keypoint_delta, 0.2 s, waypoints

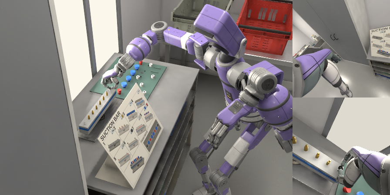R -208 1151 1547, 0 100 0, -93 0 36, 5, tips 18 32 107, 19 59 107, 7 45 64, -10 43 57. L 263 812 832, 0 100 0, 87 0 49, 96, tips 15 12 123, 21 -106 124, 4 -106 125, -13 -107 122. Base. Camera 2033, 0 62 79, 100 0 0

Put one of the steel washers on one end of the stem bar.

R500504500496501502504501498t500504497i501496498m500500500r500500500 L500500500500500500500500500 B500500500
